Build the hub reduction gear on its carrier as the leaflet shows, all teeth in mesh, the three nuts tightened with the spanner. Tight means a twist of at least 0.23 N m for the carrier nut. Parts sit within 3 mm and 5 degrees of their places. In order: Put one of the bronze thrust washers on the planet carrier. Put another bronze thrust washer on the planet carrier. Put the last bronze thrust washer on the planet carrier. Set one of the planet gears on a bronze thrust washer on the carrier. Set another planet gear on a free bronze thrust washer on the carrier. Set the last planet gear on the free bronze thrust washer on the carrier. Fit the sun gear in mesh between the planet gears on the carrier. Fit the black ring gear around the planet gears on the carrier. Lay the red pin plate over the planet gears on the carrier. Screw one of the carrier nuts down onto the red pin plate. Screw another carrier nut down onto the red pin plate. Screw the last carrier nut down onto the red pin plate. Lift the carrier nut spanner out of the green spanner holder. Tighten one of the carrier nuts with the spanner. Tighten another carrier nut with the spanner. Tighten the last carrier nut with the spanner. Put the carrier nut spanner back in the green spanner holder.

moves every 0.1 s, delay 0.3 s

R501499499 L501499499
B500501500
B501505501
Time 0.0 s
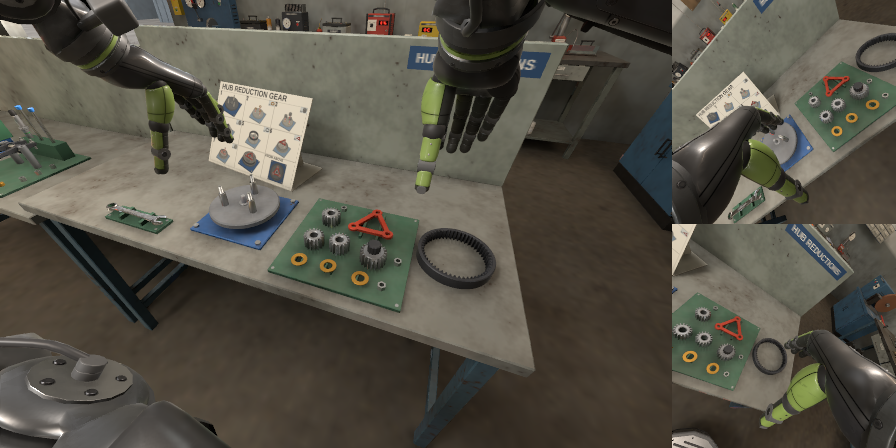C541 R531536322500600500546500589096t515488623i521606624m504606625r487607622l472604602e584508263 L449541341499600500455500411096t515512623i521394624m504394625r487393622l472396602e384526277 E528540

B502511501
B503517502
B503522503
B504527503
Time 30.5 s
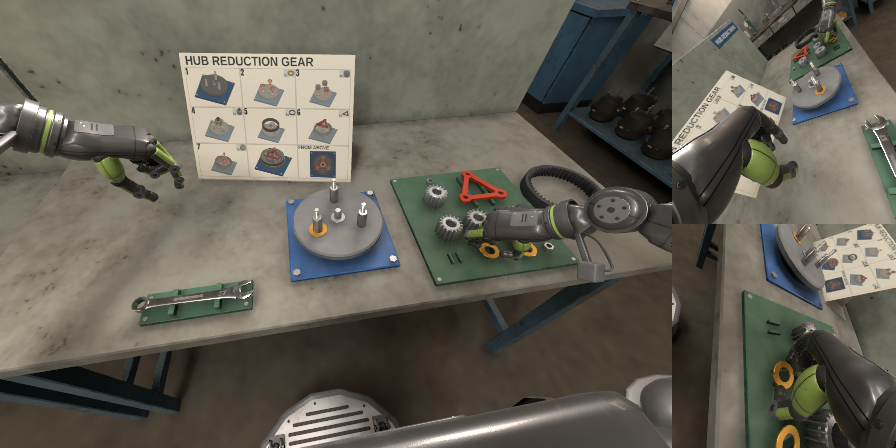C550 R582618330507599515409500542022t517521606i517571607m506544572r490540564l479539558e634545252 L427575331515599509415517450017t515476624i515431625m506456575r490460566l478461560e377568256 E491550

Rm501500497r500500497
Rm500500497r500500497l500500498
R499495500
R499491500m500500497r500501498l500501498
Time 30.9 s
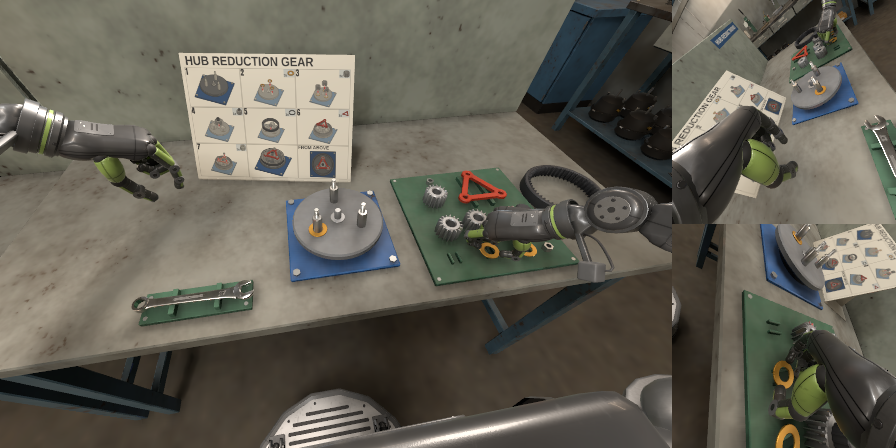C550 R582618330507599515409500542021t517521607i517571607m506544569r490540561l479540555e634545252 L427575331515599509415517450017t515476624i515431625m506456575r490460566l478461560e377568256 E491550

R499486499
R500481499
R499470499i500496499m500501500r500501499
R496461500
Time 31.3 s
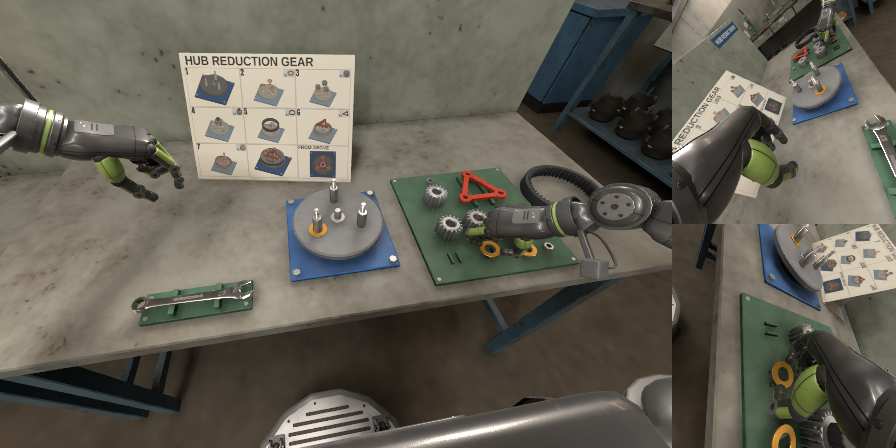C550 R582616330507599515409500542020t517522606i517571607m506544565r490541558l479540553e634545251 L427575331515599509415517450017t515476624i515431625m506456575r490460566l478461560e377568256 E491550

R484461505499500501500
R470468510497499501500
R456479516496499502500
R447486520495500503500
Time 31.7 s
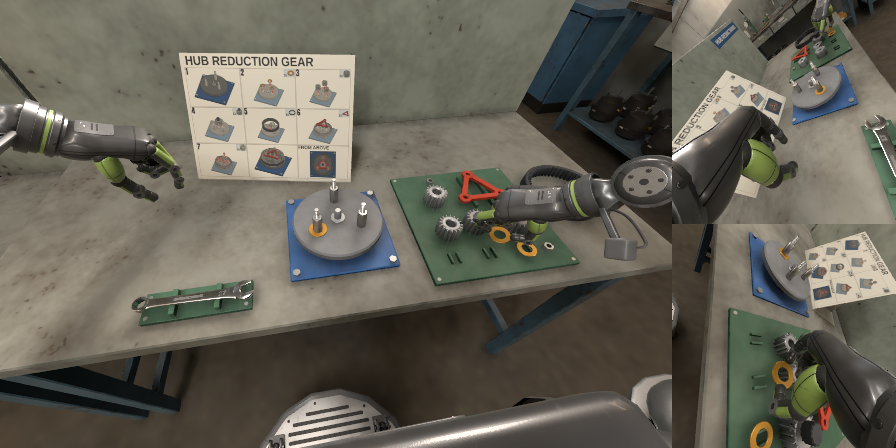C550 R581602330507599515409500542020t517522606i517570608m507545565r490542557l479541552e634543249 L427575331515599509415517450017t515476624i515431625m506456575r490460566l478461560e377568256 E491550

R443490521495500503500
R443491520495500503500e477516555
R442491519495500503500t500504499i501495499r499501500e471510555
R443491520496501503500
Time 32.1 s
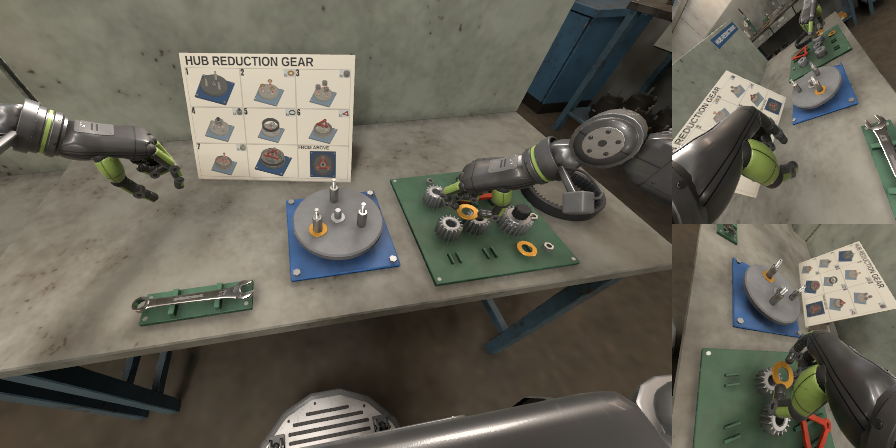C550 R561594337503600508409500541020t517522606i517570608m507545565r490542557l479541552e631550265 L427575331515599509415517450017t515476624i515431625m506456575r490460566l478461560e377568256 E491550

R443492520496500503500
R443491519495500503500
R442491520495500503500
R445493519496500503500
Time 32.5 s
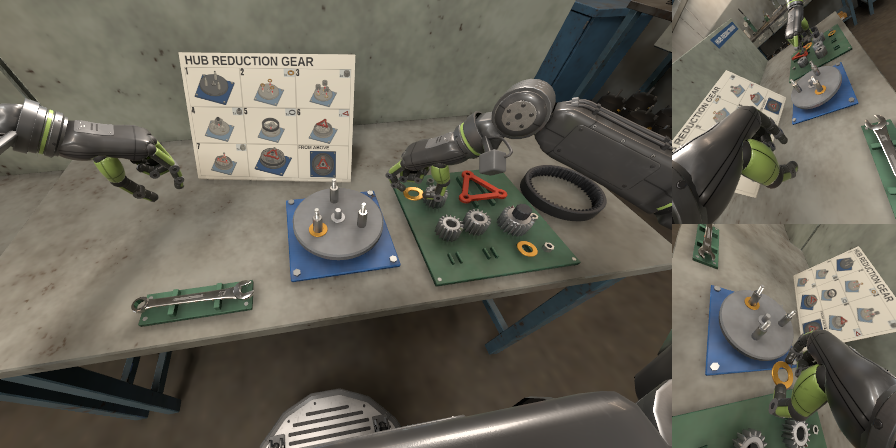C550 R536591346499600500409499542020t517523606i517570608m507545565r490542557l479541552e618556289 L427575331515599509415517450017t515476624i515431625m506456575r490460566l478461560e377568256 E491550

R450497517497500503500
R458503514497500502500
R471510510498500502500
R483514505e486504506
